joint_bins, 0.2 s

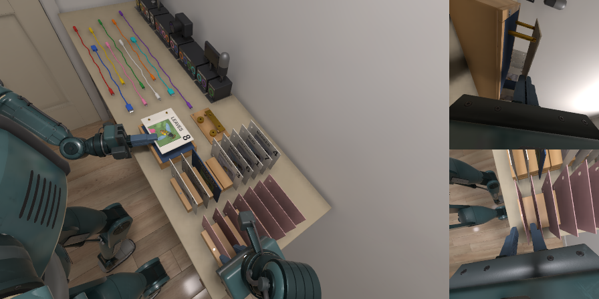R joints 84 86 -100 132 -87 63 -41, 311 -265 141, 3 34 -94, 99 -12 -2, 26. L joints 1 53 -66 118 86 45 -145, 357 122 86, 89 -46 2, 0 5 100, 1. Torso joints 433. Base. Camera 209 -249 665, 43 31 -85, 74 -65 14

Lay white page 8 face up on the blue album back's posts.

128 129 128 129 127 128 128 60 128 128 128 128 128 128 128 0 128 128 128 128
